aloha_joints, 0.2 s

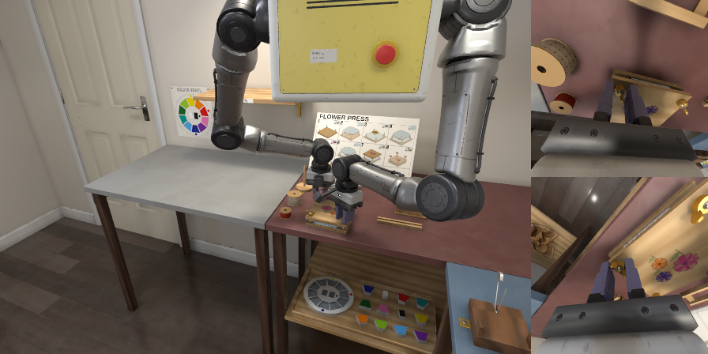R joints -22 2 -38 105 -12 -86 84, 173 -24 59, 0 0 -100, 73 69 0, 20. L joints 28 24 -83 96 32 -77 -113, 306 61 59, 0 0 -100, -15 -99 0, 21. Torso joints 663. Base. Camera -744 14 633, 88 21 -43, 21 -98 -5
[0.492, 0.418, -1.454, 1.667, 0.556, -1.347, -1.978, 0.22, -0.387, 0.032, -0.668, 1.830, -0.210, -1.503, 1.466, 0.22, 0.663, 0.000, 0.000, 0.000]

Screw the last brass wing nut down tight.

[0.598, 0.422, -1.595, 1.668, 0.620, -1.291, -2.368, 0.21, -0.472, -0.092, -0.535, 1.829, -0.304, -1.456, 1.768, 0.21, 0.663, 0.000, 0.000, 0.000]
